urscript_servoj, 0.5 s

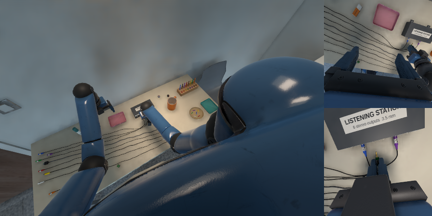R joints -2 11 72 -2 -69 10, 546 -206 48, 23 -2 -97, -12 -99 0, 8. L joints -20 31 85 1 -114 -159, 579 31 287, 4 -4 -100, 0 -100 4, 94. Torso joints 788. Base. Camera 88 -39 940, 44 -30 -85, -57 -82 0
servoj([-0.0372, 0.1854, 1.2579, -0.0353, -1.2068, 0.1683]) # right
rq_move(234) # right
servoj([-0.3445, 0.5439, 1.4918, 0.0250, -1.9844, -2.7820]) # left
rq_move(0) # left
set_torso([0.788])
set_base([0.000, 0.000, 0.0000])

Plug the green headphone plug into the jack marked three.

servoj([-0.0283, 0.2756, 1.0929, -0.0197, -1.1621, 0.1041]) # right
rq_move(255) # right
